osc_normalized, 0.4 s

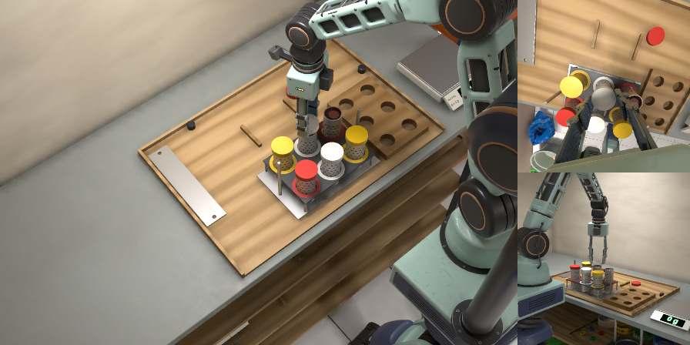R 477 51 165, -1 -1 -100, 49 -87 0, 49. Base. Camera -191 656 1286, 46 -32 -83, -62 -78 -5

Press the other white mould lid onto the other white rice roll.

[-0.007, -0.002, -0.022, 0.001, -0.009, -0.006, 0.46, 0.000, 0.000, 0.000]
